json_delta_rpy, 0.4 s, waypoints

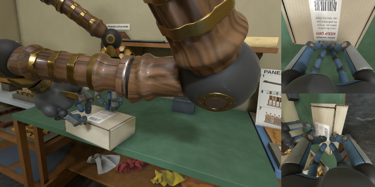R 531 0 122, 71 -4 -70, -45 74 -50, 19, tips 0 -20 178, 19 0 178, 0 19 178, -20 0 178. L 710 -9 93, -1 0 -100, -68 74 1, 15, tips 0 16 178, 17 0 178, 0 -19 179, -18 0 179. Base. Camera 94 -395 360, 89 36 -27, 39 -92 4

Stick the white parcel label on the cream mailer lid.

{"right": {"position": {"x": -28.7, "y": 3.8, "z": -41.2}, "rotation": {"roll": 0.2, "pitch": 5.6, "yaw": -4.6}, "thumb": {"thumb_x": 0.0, "thumb_y": 0.0, "thumb_z": 1.0}, "index": {"index_x": 0.0, "index_y": 0.0, "index_z": 1.0}, "middle": {"middle_x": 0.0, "middle_y": 1.0, "middle_z": 1.0}, "ring": {"ring_x": 0.0, "ring_y": 0.0, "ring_z": 1.0}}, "left": {"position": {"x": 0.7, "y": 1.6, "z": -6.3}, "rotation": {"roll": 0.0, "pitch": -0.4, "yaw": 0.1}, "grip": 0.10, "thumb": {"thumb_x": 0.0, "thumb_y": 5.0, "thumb_z": 2.0}, "index": {"index_x": 3.0, "index_y": -5.0, "index_z": 2.0}, "middle": {"middle_x": -0.1, "middle_y": 0.4, "middle_z": -0.2}, "ring": {"ring_x": 0.1, "ring_y": 0.2, "ring_z": 0.5}}, "base": {"forward": 0.2, "left": 0.0, "turn_left": 0.0}}
